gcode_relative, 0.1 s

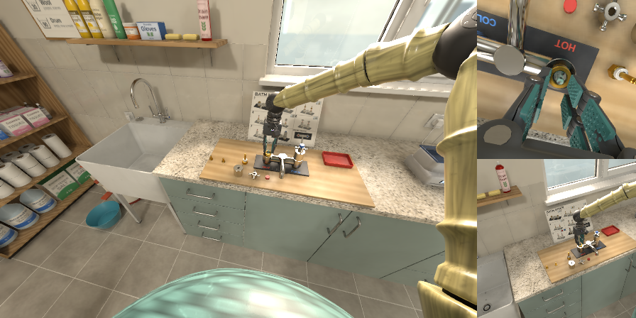R 799 -39 115, -1 0 -100, 5 100 0, 26. Base. Camera 133 13 612, 74 12 -66, 16 -99 0

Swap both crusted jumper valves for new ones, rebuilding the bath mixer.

G91 G1 X-0.6 Y-0.7 Z-0.2 A0.0 B0.0 C0.0 S0.1
